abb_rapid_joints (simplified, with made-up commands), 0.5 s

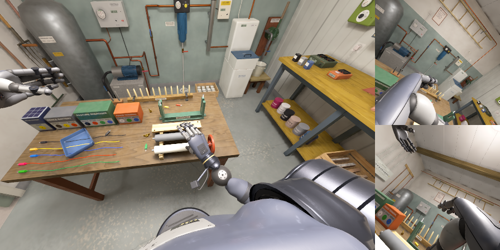R joints -26 26 -22 129 -94 -18 104, 430 -128 187, 85 23 -47, 45 13 88, 96, tips 15 -12 123, 21 106 124, 4 106 125, -13 107 122, -28 104 102. L joints 36 48 -3 111 91 -60 66, 541 206 483, 6 -98 -20, -100 -7 3, 96, tips 15 12 123, 21 -106 124, 4 -106 125, -13 -107 122, -28 -104 102. Torso joints 799. Base. Camera 122 -27 666, 60 -23 -77, -36 -93 0
T_ROB_R: MoveAbsJ [-25.8,26.3,-21.7,128.9,-93.6,-17.6,103.6], v10, fine, tool0;
T_ROB_R: g_MoveTo 96.0;
T_ROB_R: Set_thumb [15.0,-12.0,123.1];
T_ROB_R: Set_index [21.1,105.7,124.2];
T_ROB_R: Set_middle [4.0,106.3,125.3];
T_ROB_R: Set_ring [-12.5,106.7,121.6];
T_ROB_R: Set_little [-28.1,104.4,102.2];
T_ROB_L: MoveAbsJ [36.4,48.2,-2.6,111.3,91.1,-60.2,66.4], v10, fine, tool0;
T_ROB_L: g_MoveTo 96.0;
T_ROB_L: Set_thumb [15.0,12.0,123.1];
T_ROB_L: Set_index [21.1,-105.7,124.2];
T_ROB_L: Set_middle [4.0,-106.2,125.3];
T_ROB_L: Set_ring [-12.6,-106.9,121.5];
T_ROB_L: Set_little [-28.1,-104.4,102.2];
Set_torso [799.4];
Set_base [0.0,0.0,0.0];

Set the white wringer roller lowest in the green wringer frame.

T_ROB_R: MoveAbsJ [-26.9,19.8,-22.3,129.5,-77.2,-20.5,82.2], v60, fine, tool0;
T_ROB_R: g_MoveTo 73.3;
T_ROB_R: Set_thumb [15.1,4.7,124.0];
T_ROB_R: Set_index [21.0,89.3,125.4];
T_ROB_R: Set_middle [4.0,90.5,125.3];
T_ROB_R: Set_ring [-12.5,91.5,121.8];
T_ROB_R: Set_little [-28.1,96.4,106.2];
Set_base [-0.1,0.0,0.0];
